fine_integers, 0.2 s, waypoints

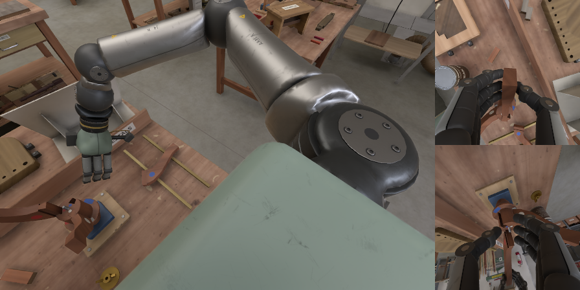R 519 32 1022, -9 54 -84, -98 12 19, 20, tips 0 -20 144, 23 19 147, 0 18 147, -23 19 147. L 579 284 1097, 11 28 -95, 91 -41 -2, 15, tips 0 18 144, 23 -14 146, 0 -14 146, -23 -14 146. Base. Head -46 56. Camera 105 -51 1507, 38 -40 -83, -72 -69 0
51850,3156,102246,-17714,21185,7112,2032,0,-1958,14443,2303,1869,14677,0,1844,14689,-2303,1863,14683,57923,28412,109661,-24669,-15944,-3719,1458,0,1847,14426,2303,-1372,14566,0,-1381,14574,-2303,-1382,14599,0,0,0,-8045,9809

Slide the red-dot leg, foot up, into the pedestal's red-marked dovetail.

51487,7505,104957,-16119,21976,7508,2187,0,-2078,14443,2303,1884,14668,0,1859,14680,-2303,1879,14675,57917,28420,109675,-24700,-15954,-3670,0,0,-968,13022,2303,393,13800,0,279,13815,-2303,458,13755,1,4,0,-8045,9809
